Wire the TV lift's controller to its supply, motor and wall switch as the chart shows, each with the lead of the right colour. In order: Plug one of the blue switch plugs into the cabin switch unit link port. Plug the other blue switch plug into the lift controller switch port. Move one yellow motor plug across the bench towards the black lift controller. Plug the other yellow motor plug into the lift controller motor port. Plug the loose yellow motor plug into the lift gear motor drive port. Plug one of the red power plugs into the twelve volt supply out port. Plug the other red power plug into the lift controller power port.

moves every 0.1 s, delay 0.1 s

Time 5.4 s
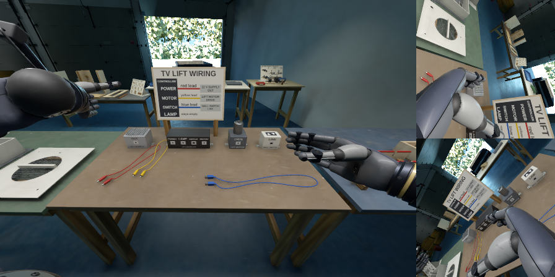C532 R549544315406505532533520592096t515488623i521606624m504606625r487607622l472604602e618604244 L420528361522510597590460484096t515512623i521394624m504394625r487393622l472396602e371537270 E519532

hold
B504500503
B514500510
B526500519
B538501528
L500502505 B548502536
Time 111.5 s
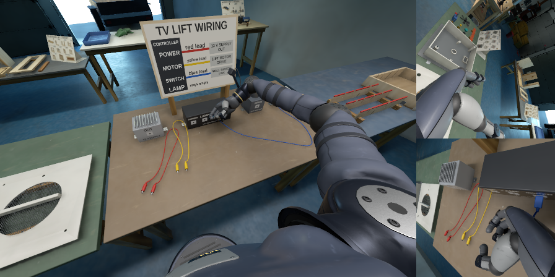C549 R505607368451528417445564554012t517527606i517567607m506543575r490540566l479539559e587571329 L353522281454510588579460546096t515512623i521394624m504394625r487393622l472396602e374531180 E478549

R487504490511487505500
R487505490511487505500
R487505489511487505500
R488505489511487504500
R488506489511487504500
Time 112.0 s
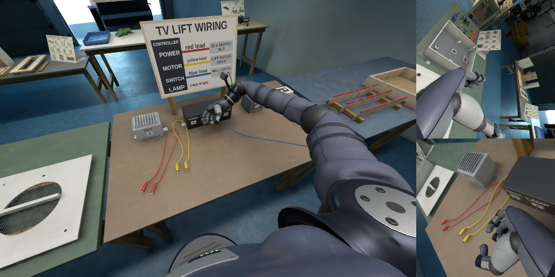C549 R499610362469542415426546549012t517527606i517567607m506543575r490540566l479539559e582573330 L354522281454510588579460546096t515512623i521394624m504394625r487393622l472396602e374531180 E478549

R487506489511487505500e492500503
R487506489511488505500
R487505489511488505500
R488507488511487505500
R488508489511487505500
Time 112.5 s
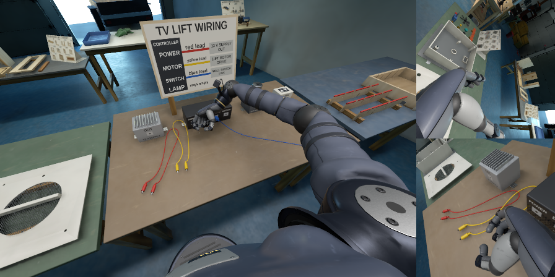C549 R492614356486558420412530537012t517527606i517567607m506543575r490540566l479539559e578574332 L353522281454510588579460546096t515512623i521394624m504394625r487393622l472396602e374531180 E478549

R488507489511487505500
R488507489511487505500
R488508488511487505500
R488508488511487504500
R488508488511487504500
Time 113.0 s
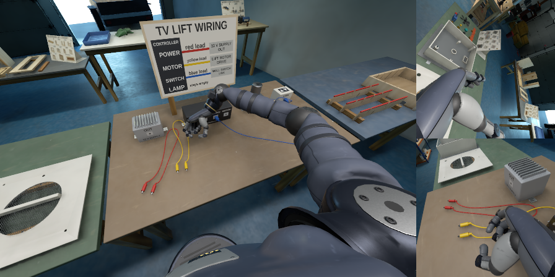C549 R486619351499573432403515518012t517527606i517567607m506543575r490540566l479539559e573577333 L353522281454510588579460546096t515512623i521394624m504394625r487393622l472396602e374531180 E478549

R488508488511487505500
R488509488511487505500
R488509488511487505500
R489509488510487505500e494501501
R490509488510488505500
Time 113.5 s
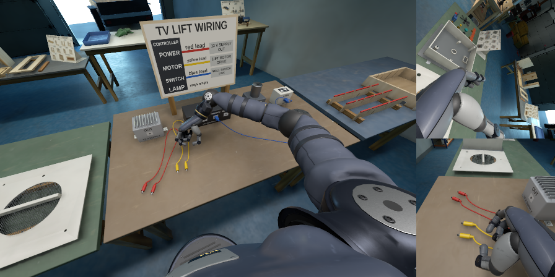C549 R479624345507586450400505495012t517527606i517567607m506543575r490540566l479539559e568579333 L353522281454510588579460546096t515512623i521394624m504394625r487393622l472396602e374531180 E478549

R490508490509490504500
R493506492507493503500
R496503496504495502500
R499501498
hold
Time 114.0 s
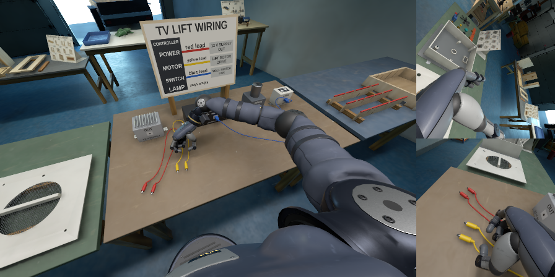C549 R475628341508593464403500478012t517527606i517567607m506543575r490540566l479539559e566580334 L353522281454510588579460546096t515512623i521394624m504394625r487393622l472396602e374531180 E478549

hold
R501502494
R502506487
R503510479
R505513472
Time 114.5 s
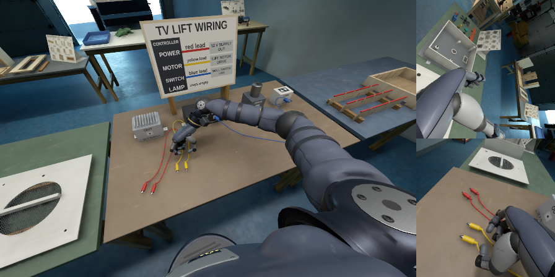C549 R475629337508593464403500477013t517527606i517567607m506543575r490540566l479539559e567581333 L353522281454510588579460546096t515512623i521394624m504394625r487393622l472396602e374531180 E478549

R505515468500501500500
R505516469e512505494
R504517476
R503517484
R500513494
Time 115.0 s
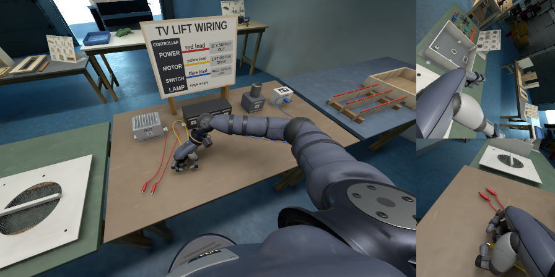C549 R478638322508593465402500478013t517527606i517567607m506543575r490540566l479539559e573585330 L353522281454510588580460546096t515512623i521394624m504394625r487393622l472396602e374531180 E478549

R499509503
R498505511
R497501516
R496500518
R495500518
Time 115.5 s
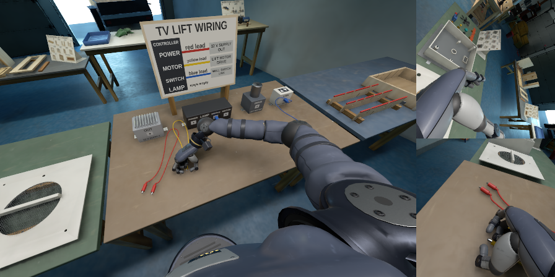C549 R477642325508593464402500478013t517527606i517567607m506543575r490540566l479539559e572587329 L354522281454510588580460546096t515512623i521394624m504394625r487393622l472396602e374531180 E478549

R497500514m500501500
R498500509t500504500i500496500
R499501504t500505500
R500502501i500495500
Ri501495500
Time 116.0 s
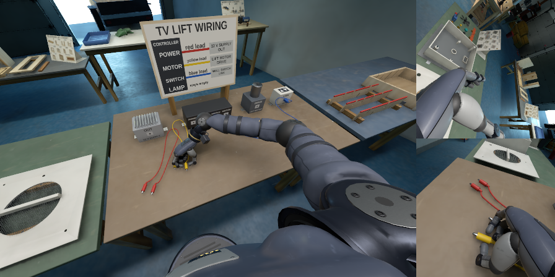C549 R475642331508593464402500478009t517530606i518564608m506544574r490540566l479539559e568587330 L353522281454510588579460546096t515512623i521394624m504394625r487393622l472396602e374531180 E478549

Ri500495500
Rt500502500i500496500
Rt500503500i500498500
Rt500503500
Rt501505498i501493497m500500499r500500499l500500499
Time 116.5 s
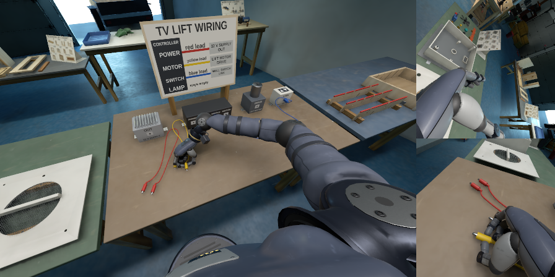C549 R475643331508593464402500478003t517533606i518559608m506544574r490540566l479539559e568587330 L353522281454510588580460546096t515512623i521394624m504394625r487393622l472396602e374531180 E478549

Rt502511494i503487493m500500497r500500497l500500497
R500497500t502512493i503486492
R500492501t501508496i500491495m500500497r500500497l501501497
R501485503500501500500t500504498i498495498m500500497r500500497
R504480504500503500500t500503499i500496499m500500497l501501498
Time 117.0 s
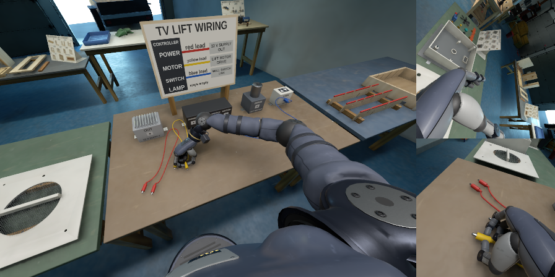C549 R475641331508593464402500478000t518535606i519556607m506544571r490540563l479539556e568587330 L354522281454510588580460546096t515512623i521394624m504394625r487393622l472396602e374531180 E478549

R509481508500508500500t500502499i500497499m500500497r500501497l500500498
R515485511500512500500i500497498m500500497l500500498e524487498
R520489513500515500500r500501499l500500499
R523491515500517500500m500500499
R524492515500518500500m500500501r500501501l500500501
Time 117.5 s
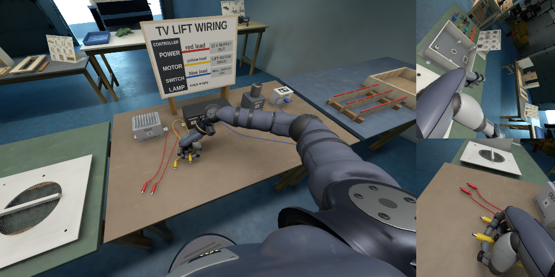C549 R482632336502593464400500496001t517534606i518557608m506544566r490541559l478540553e578581330 L353522281454510588580460546096t515512623i521394624m504394625r487393622l472396602e374531180 E478549

R524493515500519500500
R523493515500519500500
R523494515500518500500
R524494515500518500500
R524494515500518500500
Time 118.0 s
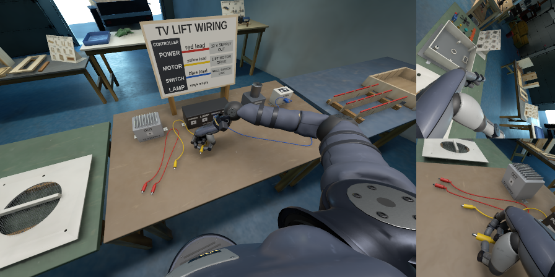C549 R494628345489593465405500531001t517534606i518557608m506544567r490542560l478540554e595576323 L353522281454510588580460546096t515512623i521394624m504394625r487393622l472396602e374531180 E478549

R523494515500518500500
R523495515500518500500
R523495514500519500500
R524495514500519500500
R524496514500518500500
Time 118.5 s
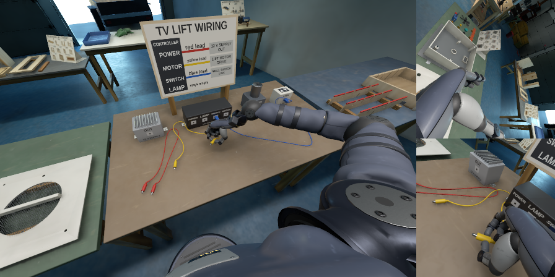C549 R507625353477593472422500563001t517534606i518557608m506544567r490542560l478540554e607570315 L353522281454510588580460546096t515512623i521394624m504394625r487393622l472396602e374531180 E478549

R523496515500518500500
R523497515500518500500
R523497514500518500500
R523497514500519499500
R523498515500519499500
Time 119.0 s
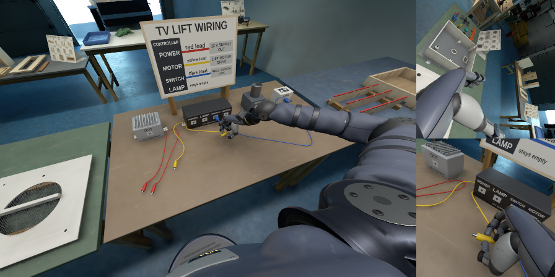C549 R520623362468593481448500586001t517534606i518557608m506544567r490542560l478540554e615565307 L353522281454510588580460546096t515512623i521394624m504394625r487393622l472396602e374531180 E478549

R523499514500518500500
R523499514500518500500
R523499514500519500500
R523500514501519500500
R522501514501518499500m500500501
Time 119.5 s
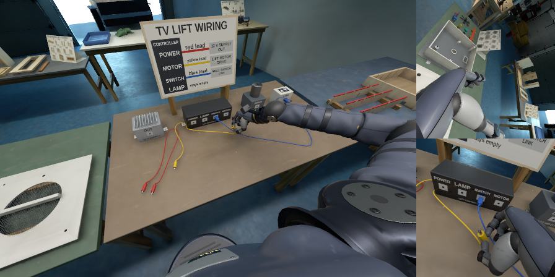C549 R532623370464593493482500598001t517534606i518557608m506544567r490542560l478540554e618563303 L353522281454510588580460546096t515512623i521394624m504394625r487393622l472396602e374531180 E478549

R523501515500518499500
R523501515500519500500l501500501
R522501514500519500500t500501501i499503501m500500507r500498506l501499505
R522502514500519500500t500500501
R522503514500518500500t500500501
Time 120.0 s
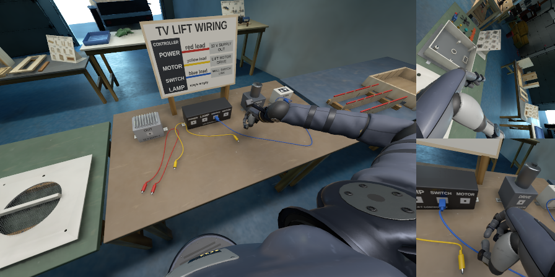C549 R545623379464593507518500598000t518536605i519555607m506544570r490541562l479540556e620562301 L353522281454510588580460546096t515512623i521394624m504394625r487393622l472396602e374531180 E478549

R522504514500518500500m500500501e497499505
R521504514500519500500e496500506
R522503515500519499500
R522504514500518499500
R522504514500518500500
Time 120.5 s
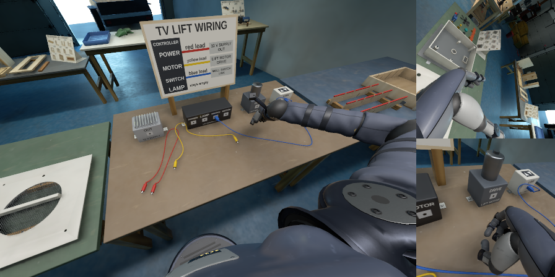C549 R557625387469593519551500586000t518536606i518558608m506543574r490540566l479539559e618563303 L353522281454510588580460546096t515512623i521394624m504394625r487393622l472396602e374531180 E478549

R522505514500519500500
R521505515500519500500
R521505515500518500500
R522505515500518499500
R521506514500518499500
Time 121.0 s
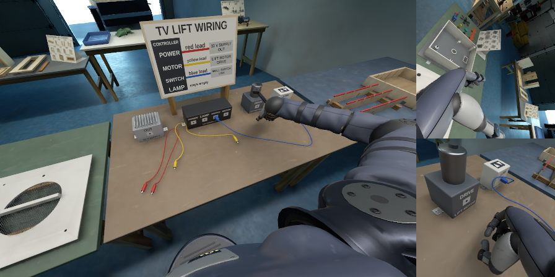C549 R570627396477593528578500563000t518536606i518558608m506543574r490540566l479539559e614566307 L354522281454510588580460546096t515512623i521394624m504394625r487393622l472396602e374531180 E478549

R519505514500517500500
R518504513500516500500
R513503509500511500500
R507502505500506499500
R504501502500503499500
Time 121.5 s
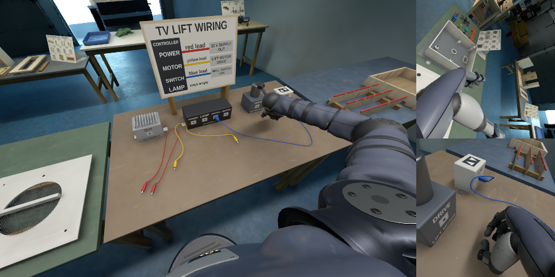C549 R580630403486593534593501537000t518536606i518558608m506543574r490540566l479539559e609570312 L354522281454511588580460546096t515512623i521394624m504394625r487393622l472396602e374531180 E478549

R501500500
hold
hold
R497499498500498500500t500495500i500504500
R492498496500495500500t500491500i499508500
R486497493500490500500
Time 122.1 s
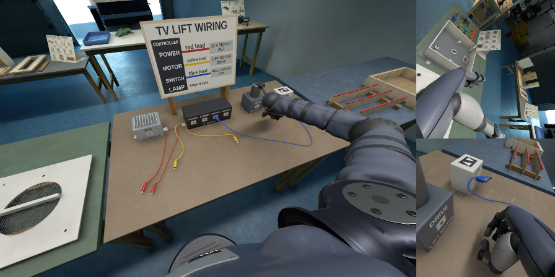C549 R581630403487593534593500536001t518535606i518559608m506543574r490540566l479539559e609571313 L353522281454510588580460546096t515512623i521394624m504394625r487393622l472396602e374531180 E478549

R481496489500486500500t500496500
R477495487500484500500
R475494486500482500500
R474494487500481500500
R474494487500481501500
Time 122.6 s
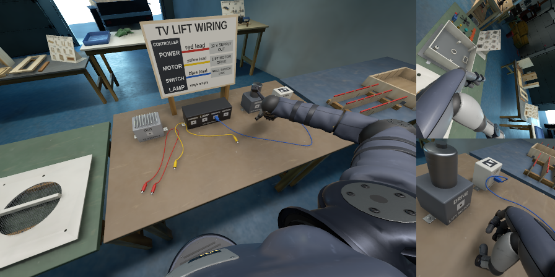C549 R570628397479593529581499559012t518528606i517566608m506543574r490540566l479539559e612568309 L353522281454510588580460546096t515512623i521394624m504394625r487393622l472396602e374531180 E478549

R474495486500482501500e506492495
R474495486500482500500
R474495487500481500500
R473496487500481500500
R473496486500481500500
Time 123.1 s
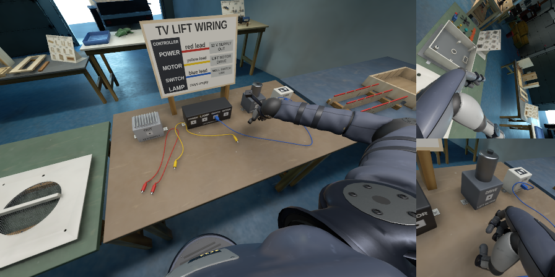C549 R555625390470593520555499584012t518528606i517566608m506543574r490540566l479539559e615565306 L353521281454510588579460546096t515512623i521394624m504394625r487393622l472396602e374531180 E478549

R474495486500482501500
R474496487500482501500
R474497487500481500500
R473497487500481500500
R473498487500482500500
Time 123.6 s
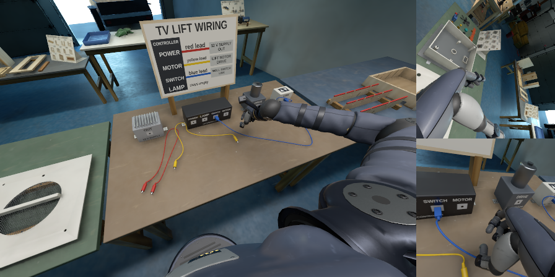C549 R540623382465593509522499598012t518528606i517566608m506543574r490540566l479539559e616565306 L353521281454510588580460546096t515512623i521394624m504394625r487393622l472396602e374531180 E478549

R473498487500482500500
R473498486499481501500
R473499486499481501500
R473500487500482500500e492501509
R473500487500482500500e490500511
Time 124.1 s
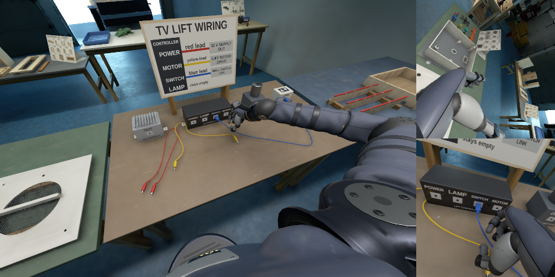C549 R524622373464593495486500599012t518528606i517566608m506543574r490540566l479539559e613566309 L353521281454510588580460546096t515512623i521394624m504394625r487393622l472396602e374531180 E478549

R473500487500482500500
R473501486500482500500
R473501486500481500500
R473501487500481500500
R473501487500482500500
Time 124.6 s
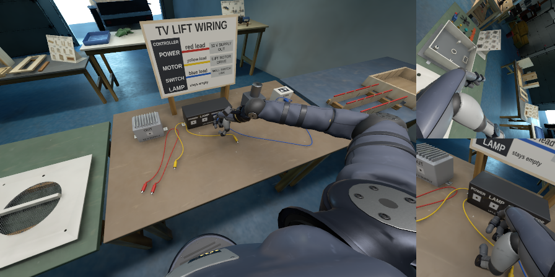C549 R509622365469593483452500588012t518528606i517566608m506543574r490540566l479539559e607568315 L354522281454510588580460546096t515512623i521394624m504394625r487393622l472396602e374531180 E478549

R472502486500482501500
R472503486500482501500
R473503487500481500500
R473503487500481500500
R472503486500482500500
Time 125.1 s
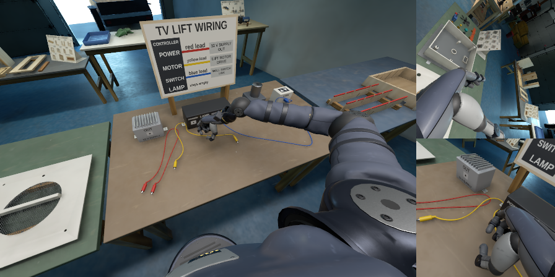C549 R494624358476593473424500566012t518528606i517566608m506543574r490540566l479539559e597572322 L353522281454510588579460546096t515512623i521394624m504394625r487393622l472396602e374531180 E478549

R472503486500482500500
R472504486500482500500e472504514
R472505486500482500500e470505513
R472504486500481500500
R473504486500482500500
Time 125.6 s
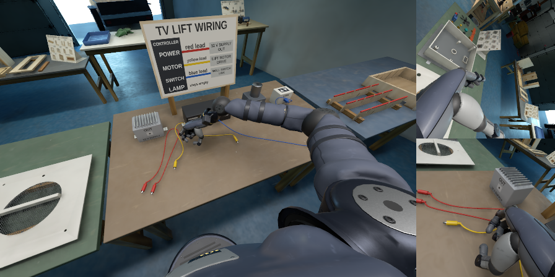C549 R479626350487593466406500535012t518528606i517566608m506543574r490540566l479539559e582576330 L353522281454510588579460546096t515512623i521394624m504394625r487393622l472396602e374531180 E478549

R475504487500483500500
R477504488500485500500
R483503491500489500500
R490501495500493500500
R496500498
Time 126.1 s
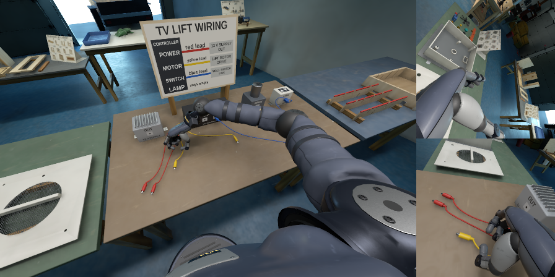C549 R466628343498593464400500506012t518528606i517566608m506543574r490540566l479539559e566580334 L354522281454511588579460546096t515512623i521394624m504394625r487393622l472396602e374531180 E478549

hold
hold
hold
R499504497
R498508492500499500500
